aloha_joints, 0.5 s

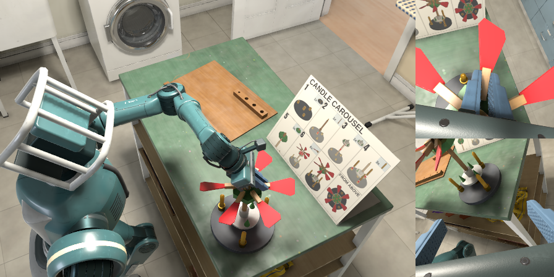R joints -29 53 67 127 -63 84 -11, 318 -363 215, 57 65 -50, 58 -75 -31, 110. L joints 97 2 -74 84 -120 87 60, 538 -105 243, 61 -21 -77, -32 -95 0, 11. Torso joints 339. Base. Camera 224 -644 1180, 17 61 -77, 96 -27 0
[1.688, 0.036, -1.299, 1.459, -2.101, 1.519, 1.047, 0.10, -0.513, 0.923, 1.166, 2.208, -1.102, 1.460, -0.200, 1.00, 0.339, 0.000, 0.000, 0.000]

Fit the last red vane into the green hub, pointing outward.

[1.683, 0.040, -1.292, 1.450, -2.086, 1.493, 0.996, 0.00, -0.513, 0.923, 1.166, 2.208, -1.102, 1.460, -0.200, 1.00, 0.339, 0.000, 0.000, 0.000]
